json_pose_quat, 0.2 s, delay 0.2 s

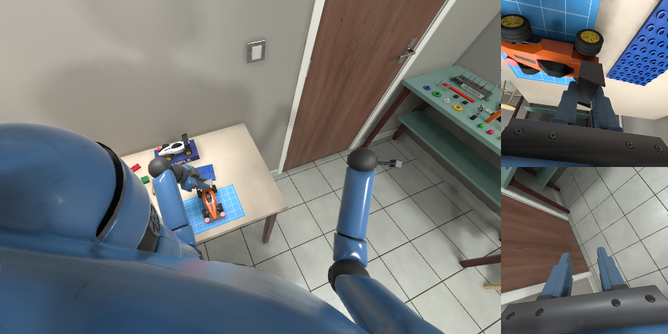R 661 -196 209, 61 -30 -73, -77 -44 -46, 39. L 387 379 85, 38 -36 -85, 70 71 1, 24. Base. Camera 94 29 837, 50 23 -83, 41 -91 0
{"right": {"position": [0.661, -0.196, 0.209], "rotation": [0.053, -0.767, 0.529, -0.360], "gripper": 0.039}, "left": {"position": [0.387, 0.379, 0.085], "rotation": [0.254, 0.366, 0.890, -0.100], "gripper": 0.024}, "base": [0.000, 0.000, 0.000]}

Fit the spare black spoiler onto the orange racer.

{"left": {"position": [0.387, 0.379, 0.074], "rotation": [0.253, 0.365, 0.890, -0.100], "gripper": 0.001}}
